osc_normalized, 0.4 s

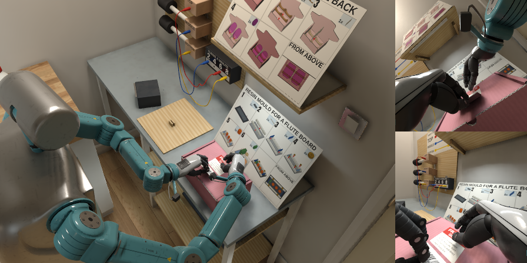R 627 -111 137, 2 71 -71, 91 28 31, 9, tips 15 35 124, 21 58 126, 4 59 125. L 545 -96 135, 63 -5 -77, -77 -9 -63, 0, tips 15 -39 124, 22 -50 124, 4 -52 124. Base. Camera 75 -705 1204, 39 55 -74, 83 -56 2

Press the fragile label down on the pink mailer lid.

[0.000, 0.062, -0.068, 0.000, 0.000, 0.000, 0.82, 0.000, 0.000, 0.000, 0.000, 0.000, 0.000, 0.000, 0.000, 0.000, 0.000, 0.000, 0.000, 0.000, 0.000, 0.000, 1.00, 0.000, 0.000, 0.000, 0.000, 0.000, 0.000, 0.000, 0.000, 0.000, 0.000, 0.000, 0.000]
